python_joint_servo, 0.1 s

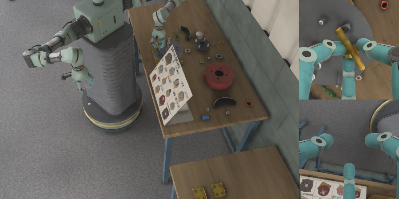R joints 133 75 -109 105 -127 139 28, 380 -451 271, 0 0 -100, -64 77 0, 50, tips 0 -33 147, 29 16 147, -28 17 147. L joints 101 52 -99 135 -118 100 -73, 363 208 120, 3 -3 -100, -57 -82 0, 14, tips 0 20 147, 11 -7 145, -10 -7 145. Torso joints 332. Base. Camera 1360 -969 1518, -41 45 -80, 74 68 0
right.servo_j([2.322, 1.303, -1.909, 1.839, -2.209, 2.423, 0.495])
right.gripper.move(0.050)
right.move_thumb(0.000, -0.033, 0.147)
right.move_index(0.029, 0.016, 0.147)
right.move_middle(-0.028, 0.017, 0.147)
left.servo_j([1.765, 0.904, -1.729, 2.356, -2.060, 1.748, -1.274])
left.gripper.move(0.014)
left.move_thumb(0.000, 0.020, 0.147)
left.move_index(0.011, -0.007, 0.145)
left.move_middle(-0.010, -0.007, 0.145)
torso.move(0.332)
base.move(0.000, 0.000, 0.000)

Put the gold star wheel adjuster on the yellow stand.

right.servo_j([2.323, 1.304, -1.909, 1.840, -2.209, 2.424, 0.494])
right.move_index(0.028, 0.017, 0.147)
left.servo_j([1.735, 0.907, -1.741, 2.361, -2.090, 1.726, -1.257])
left.gripper.move(0.000)
left.move_thumb(0.000, 0.006, 0.140)
left.move_index(0.010, 0.002, 0.143)
left.move_middle(-0.008, 0.003, 0.142)
